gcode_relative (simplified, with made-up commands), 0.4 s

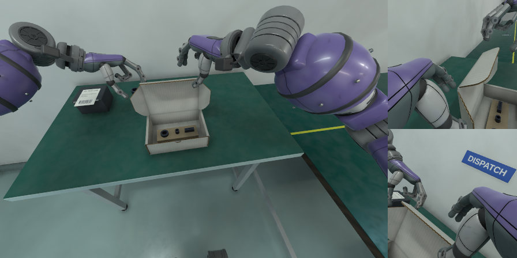R 548 -58 255, 35 35 -87, 82 34 46, 59, tips 15 10 124, 24 84 126, 7 84 125, -10 41 66. L 599 119 193, -22 -46 -86, -70 69 -20, 61, tips 15 -9 124, 24 -84 125, 7 -85 125, -10 -40 66. Base. Camera 176 -12 458, 63 -10 -77, -16 -99 0

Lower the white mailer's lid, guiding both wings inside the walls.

T1 G91 G1 X26.6 Y-54.9 Z-4.3 A0.0 B11.3 C7.1 S60.2
T2 G91 G1 X0.0 Y0.0 Z0.0 A0.0 B0.0 C0.0 S61.0
